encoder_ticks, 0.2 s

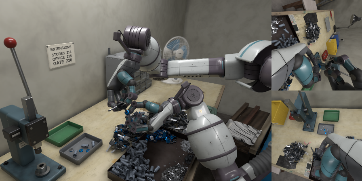R joints 110 39 -52 104 79 -95 123, 774 -55 1012, -4 78 -63, 53 -52 -68, 10, tips 24 36 133, 26 77 136, 9 56 79. L joints 71 4 -48 121 -25 -95 172, 758 -97 965, 90 -42 9, -36 -64 67, 0, tips 26 -45 133, 28 -72 135, 9 -56 78. Torso joints 284. Camera 882 465 1290, -25 -89 -38, -97 26 3
3305,2493,1451,3236,2949,968,3452,10,24,36,133,26,77,136,9,56,79,2860,2093,1501,3421,1764,968,4006,0,26,-45,133,28,-72,135,9,-56,78,284

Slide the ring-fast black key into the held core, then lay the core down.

3302,2496,1452,3239,2949,969,3452,0,25,45,130,28,65,129,9,56,79,2860,2093,1501,3421,1764,968,4006,0,27,-49,131,28,-69,134,9,-56,78,284
